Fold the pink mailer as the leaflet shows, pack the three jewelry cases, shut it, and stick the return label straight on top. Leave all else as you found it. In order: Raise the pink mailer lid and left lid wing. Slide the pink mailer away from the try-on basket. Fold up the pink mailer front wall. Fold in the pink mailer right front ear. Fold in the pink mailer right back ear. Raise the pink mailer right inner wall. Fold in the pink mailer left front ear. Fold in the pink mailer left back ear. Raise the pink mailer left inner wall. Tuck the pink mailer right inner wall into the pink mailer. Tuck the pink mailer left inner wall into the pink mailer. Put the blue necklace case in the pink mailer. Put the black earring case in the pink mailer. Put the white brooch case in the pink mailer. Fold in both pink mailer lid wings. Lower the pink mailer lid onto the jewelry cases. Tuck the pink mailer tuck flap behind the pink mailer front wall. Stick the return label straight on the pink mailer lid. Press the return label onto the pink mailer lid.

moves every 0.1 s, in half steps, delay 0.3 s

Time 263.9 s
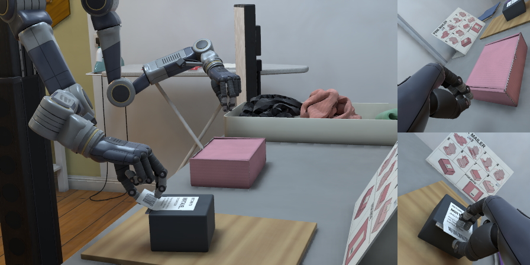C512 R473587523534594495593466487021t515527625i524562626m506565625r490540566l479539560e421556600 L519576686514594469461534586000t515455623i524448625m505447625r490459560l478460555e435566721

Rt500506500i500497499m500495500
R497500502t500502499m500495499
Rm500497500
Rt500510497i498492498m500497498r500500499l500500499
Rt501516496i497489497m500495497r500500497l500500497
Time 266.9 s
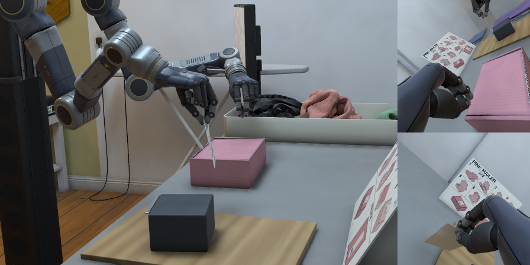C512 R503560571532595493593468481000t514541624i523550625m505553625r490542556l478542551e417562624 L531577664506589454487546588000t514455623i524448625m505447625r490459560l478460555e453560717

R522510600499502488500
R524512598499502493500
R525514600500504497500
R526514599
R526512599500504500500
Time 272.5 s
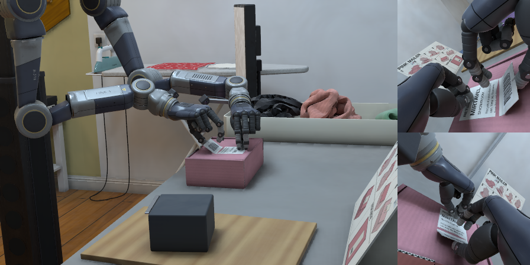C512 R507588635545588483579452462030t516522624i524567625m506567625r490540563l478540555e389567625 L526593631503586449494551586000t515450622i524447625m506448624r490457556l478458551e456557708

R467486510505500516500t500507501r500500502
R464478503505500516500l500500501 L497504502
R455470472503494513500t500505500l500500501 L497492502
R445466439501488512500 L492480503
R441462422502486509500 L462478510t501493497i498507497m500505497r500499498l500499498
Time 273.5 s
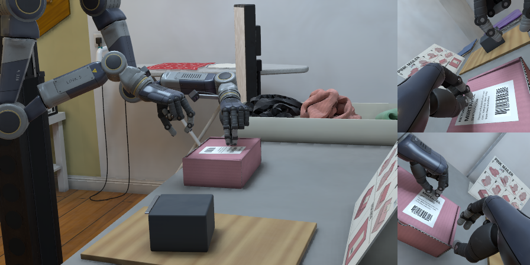C512 R483575617526596492592473470027t515526624i524568626m507567625r490541566l479539559e376565616 L517590634504587450494550586000t515452622i524447625m506448626r490457555l478457550e447562712

R499470402506498518500 Lr500501502l501501502
R500470409505498516500 L500502503t500498500i499503499m500502499r500501502
R500480444501500512500 L498490501t501491497i498507497m500506497r500500501
R498494481499500506500 L492478503t502485493i497510495m500509495r500499499l500499499
L461478512t502485493i497510496r500499497l500499498
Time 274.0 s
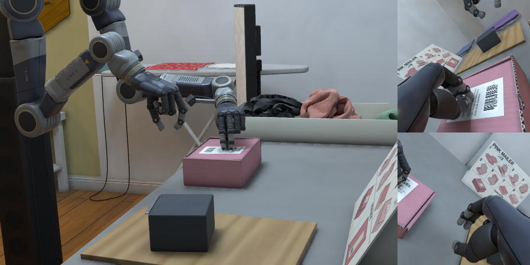C512 R481567591511599498595489472027t515526624i524568626m507567625r490541566l479539559e400566631 L516593634503586450495550586000t515452621i524446626m505447625r490459560l479460554e447562712

R497498502 L432488520
L445504515t502486494m501508496r500499498l500499498
R498498501 L477514506i497510496r499499498
L496518501
L500518500t502486494
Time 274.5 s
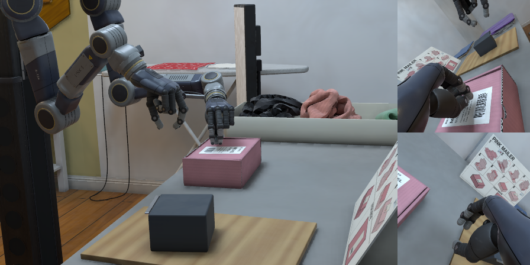C512 R480566588508600498596491472027t515526624i524568626m507567625r490541566l479539559e404565632 L507590636503587450495550587000t515450621i524448625m504449624r490458558l479459552e440564715

Lt501494498i498506498m500505498r500499498l500499498
Lt500503500i500502499m500501500
L497502502t499504500i500501499m500499500r500500501l500500501
L498502501r500501503l501502503
Lt500499500i499503499m500502499r500502504l501502504
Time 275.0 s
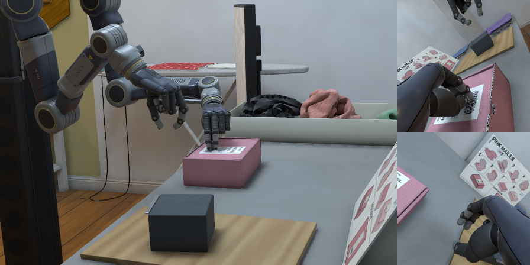C512 R481566588508600498596491472027t515526624i524568626m507567625r490541566l479539559e404565632 L506593637503587450495550586000t515450622i524447626m506448625r490457555l478458550e437565716

Lt501491497i498507498m499506498
Lt501485494i497510496m499509496r500500501l501500500
R500500503 Li497510496r500499498l500499498
Lt502487494i496510496m501509495
Lr500499498
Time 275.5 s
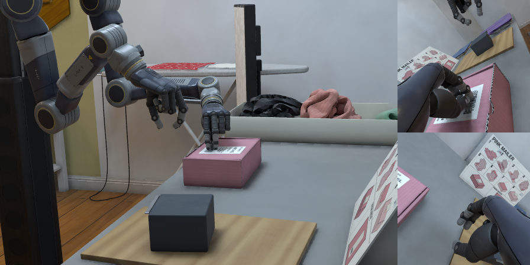C512 R481566588508600498596491472027t515526624i524568626m507567625r490541566l479539559e404565632 L506593637503586450495550586000t515450621i525447626m505448625r490458559l478459554e437565716

hold
Lt502487494l500500499
L498480504t502490495i498509496m500506496l501500500
L499442508501498502500t500504500i500499499m500497499r500502503l501501503
L502426529503496500500t499519502i501490500m500488501r500502507l501503505
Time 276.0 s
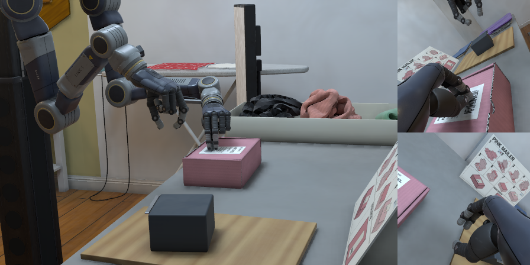C512 R481566588508600498596491472027t515526624i524568626m507567625r490541566l479539559e404565632 L507593637503586450495550586000t515449621i524447626m506449625r490457557l478458552e437565716

L508444559506492501500t499522503i501487501m499488501r500501505l500501504
R498498501 L513464581507488502500t498523503m500487502r500500502l500501502
L513474589508486501500i500494500r500500502l500500502
L513478591510486503500t500505500
L513478591510488503500m500499500r500500502
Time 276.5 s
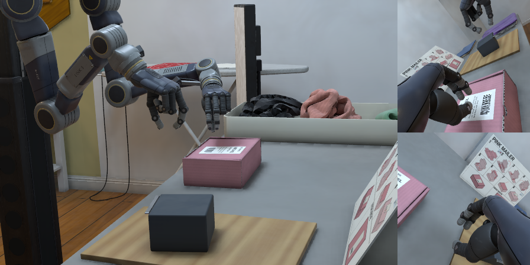C512 R481566588508600498596491472027t515526624i524568626m507567625r490541566l479539559e404565632 L508580646505588453490547588015t515467624i525436626m506437625r490459562l478461556e436565717

L515478590510488503500t501500501i499500500r500500502l500500502
L515478590510486503500
L515480590510486503500r500501501
L515480590508488501500r500501501l501500501
L510482568507492502500
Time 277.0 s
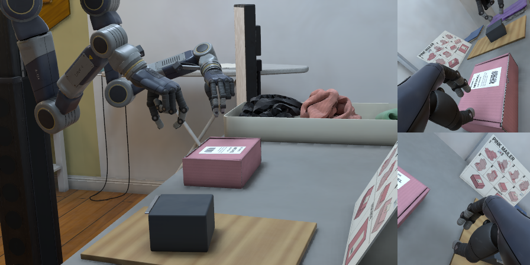C512 R481566588508600498596491472027t515526624i524568626m507567625r490541566l479539559e404565632 L513574674509592462476539589027t515474624i524432626m506432626r490459565l478461559e435566720

L503490533504496502500
hold
L499500498502500499500
hold
hold
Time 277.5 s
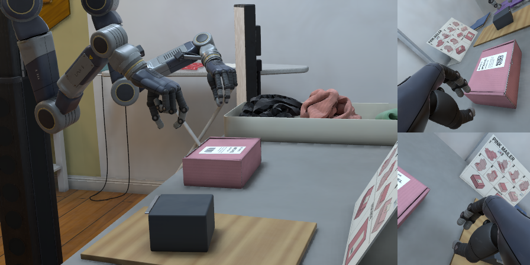C512 R481566589508600498596491472027t515526624i524568626m507567625r490541566l479539559e404565632 L515571688510594467470534589027t515474625i524433626m506432626r490460566l479461560e438565721

L497498500
L495500494t500495500i500506500m500505500
L487506464496506498500t500494500i500507500m500506500
L481514434492512499500t500494499i500507499m501506499
L479518418492514499500t500495499i500507499m501506499
L477518416492514499500t500496500i500506500m500506500
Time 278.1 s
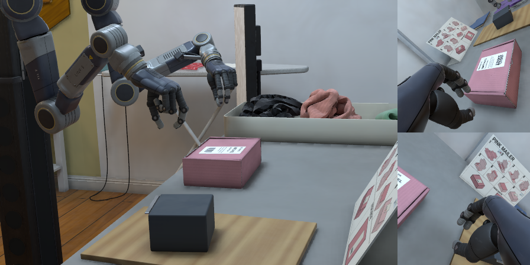C512 R481566589508600498596491472027t515526624i524568626m507567625r490541566l479539559e404565632 L515571686511594467471534589021t515472625i524436626m506435626r490460566l479461560e437565720

L476518417490514497500i500505500m500505500
L476518417490514497500t500497500i500505500m500505500
L476518417490514497500t500496500i500505500m500505500
L479518418490512497500t500495500m500505500
L479518418492512499500t500496500
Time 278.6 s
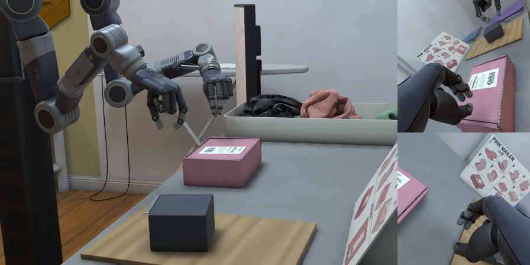C512 R481566588508600498596491472027t515526624i524568626m507567625r490541566l479539559e404565632 L510576666507591460482541589006t515465624i524445626m506443626r490460566l479461560e434566720

L478522420492514499500t500495500
L482540441493510498500t500497499i499502499m500502499
L488558461496506498500t501490496i498505497m499505497r500500498l500500498
L492550483t501490496i498505498r500500497l501500497
L498528497t500497499i500502499m500502499r500500497
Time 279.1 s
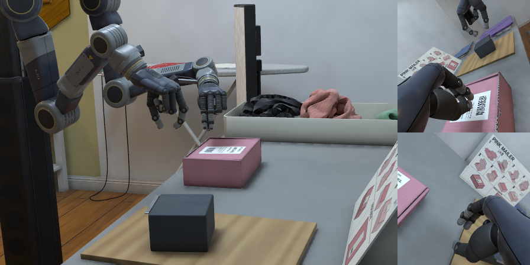C512 R481566588508600498596491472027t515526624i524568626m507567625r490541566l479539559e404565632 L504581643502588452494548587000t515460625i524449626m507449626r490460566l479461560e435566718

L498518501i500502500r500500497l500500497
L498516501r500500497
L498510501r500499498l500499498
L498510501500500500500t501491497i498506498m499505498
Lt502484493i497510495m499509495r500499499l500499499
